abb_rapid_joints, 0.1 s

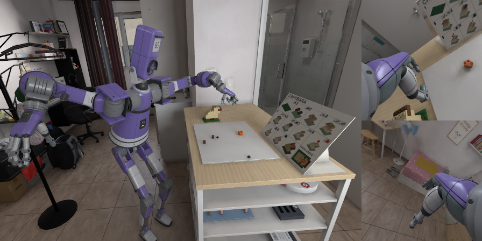R joints 87 142 -52 121 -88 68 -132, 209 -572 266, 0 -1 -100, 54 -84 1, 96, tips 15 -12 123, 21 106 124, 4 106 125, -13 107 122. L joints 112 94 -76 118 62 -82 64, 430 471 155, 0 0 -100, -77 -64 0, 25, tips 16 -20 106, 17 -75 107, 6 -43 73, -10 -40 65. Torso joints 434. Base. Camera 894 -683 553, -57 73 -38, 80 60 -6
T_ROB_R: MoveAbsJ [87.3,142.4,-52.2,120.6,-88.1,68.0,-131.8], vmax, fine, tool0;
T_ROB_R: g_MoveTo 96.0;
T_ROB_R: Set_thumb [15.0,-12.1,123.1];
T_ROB_R: Set_index [21.1,105.7,124.2];
T_ROB_R: Set_middle [4.0,106.3,125.3];
T_ROB_R: Set_ring [-12.5,106.7,121.6];
T_ROB_L: MoveAbsJ [111.9,94.5,-76.4,118.2,61.9,-81.7,63.5], vmax, fine, tool0;
T_ROB_L: g_MoveTo 24.8;
T_ROB_L: Set_thumb [16.3,-19.5,106.4];
T_ROB_L: Set_index [16.6,-75.2,107.2];
T_ROB_L: Set_middle [6.2,-43.4,73.4];
T_ROB_L: Set_ring [-10.0,-40.1,65.3];
Set_torso [434.2];
Set_base [0.0,0.0,0.0];

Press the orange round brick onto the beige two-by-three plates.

T_ROB_R: Set_thumb [14.9,-12.0,123.1];
T_ROB_L: MoveAbsJ [108.7,84.4,-77.6,114.9,57.0,-82.2,70.1], vmax, fine, tool0;
T_ROB_L: g_MoveTo 26.9;
T_ROB_L: Set_thumb [16.0,-17.4,106.0];
T_ROB_L: Set_index [16.4,-76.1,107.3];
T_ROB_L: Set_middle [6.2,-43.6,74.1];
T_ROB_L: Set_ring [-10.0,-40.2,65.9];
Set_base [-0.1,0.1,0.0];
